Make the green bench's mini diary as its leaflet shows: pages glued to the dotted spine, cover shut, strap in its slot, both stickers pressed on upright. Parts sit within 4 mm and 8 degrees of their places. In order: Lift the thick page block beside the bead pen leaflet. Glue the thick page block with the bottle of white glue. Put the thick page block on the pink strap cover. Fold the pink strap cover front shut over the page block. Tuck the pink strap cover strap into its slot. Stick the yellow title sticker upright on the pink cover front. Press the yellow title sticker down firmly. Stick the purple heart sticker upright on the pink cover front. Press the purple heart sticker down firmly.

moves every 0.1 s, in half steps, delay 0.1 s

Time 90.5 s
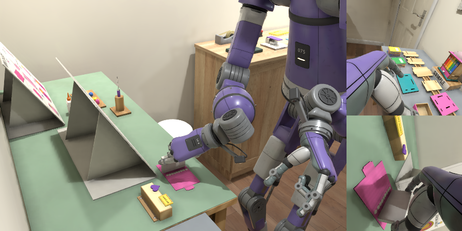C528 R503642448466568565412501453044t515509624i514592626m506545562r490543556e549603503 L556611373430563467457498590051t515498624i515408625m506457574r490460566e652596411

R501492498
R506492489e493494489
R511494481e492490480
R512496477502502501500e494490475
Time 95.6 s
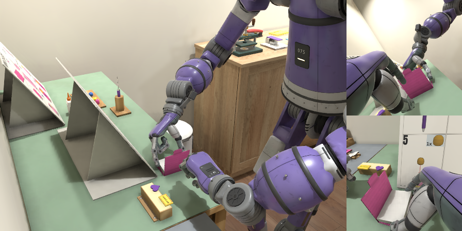C528 R499648456530579446412501452045t516508624i515592626m506545562r490543556e542597557 L513639426466572560539569439021t515479625i516428625m506456574r490460566e593577383

L497500501497504501500
hold
hold
hold
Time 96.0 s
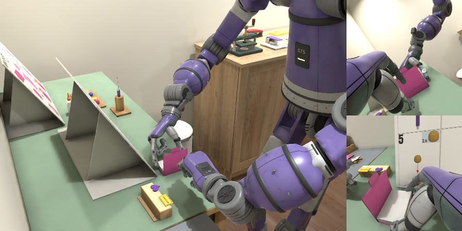C528 R498649456532575442412501452045t516508624i515592626m506545562r490543556e541596558 L513640427469574559534567434021t515479625i516428625m506456574r490460566e590577385

hold
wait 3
L490506516
L482510534498500499500
L475512546
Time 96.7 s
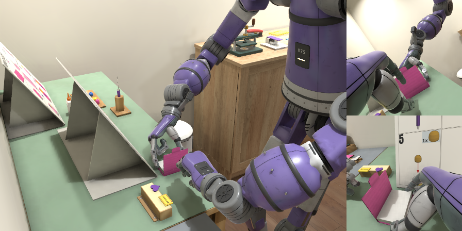C528 R498649456532575442412501452045t516508624i515592626m506545562r490543556e541596558 L511641429469574559535567434021t515479625i516428625m506456574r490460566e589577385

L471512551496500499500
L473508546
L477502541498500499500
L482506534
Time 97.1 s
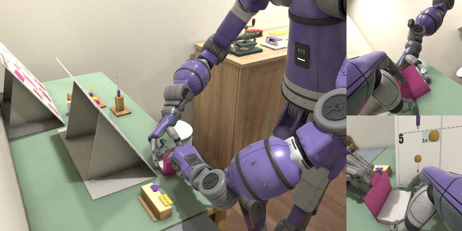C528 R498649456533575442412501452045t516508624i515592626m506545562r490543556e541596558 L505643440470576558535565433021t515479625i516428625m506456574r490460566e584579390

L482512534497500497500
L486514529489500494500i499499501
L489512519484500492500
L493508513482500491500
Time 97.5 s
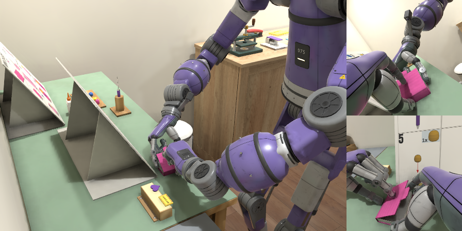C528 R498649456533575442412501452045t516508624i515592626m506545562r490543556e541596558 L502645446472580554537560429021t515479625i515428626m506456574r490460566e580580394

L495504507482500491500
L499506504i499499500
L499506502
hold
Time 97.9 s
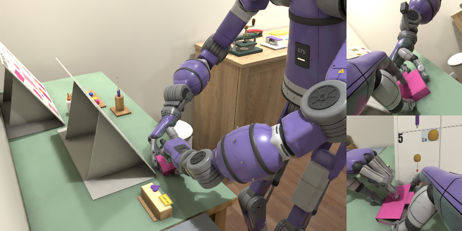C528 R498650456533574442412501452045t515508624i514592626m506545562r490543556e541596558 L502646447476585546539552424021t515479625i515428626m506456574r490460566e578576392

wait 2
R501498496t501511500i501489501
R499498496t501500500i500499500 Li500499500
Rt500499500i500501500
R498496499t500499500i500502500 L499506502497498497500
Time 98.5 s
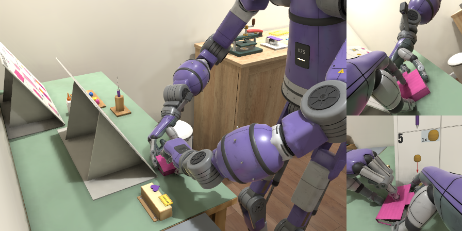C528 R498650456533574442412502452047t515507624i514593625m506545562r490543556e540596558 L502646447476585546539552424021t515479625i515428625m506456574r490460566e578576392

R493484508t501499500i501502500 L498506506487500493500
R488470521t501498500i501502500 L495506507480500491500
R491466533503500503500t501488500i501507500m500499504r500499504 L495504507479500488500
R499468538507500505500t500487499i501508499m500499506r500498506 L498504506481500489500
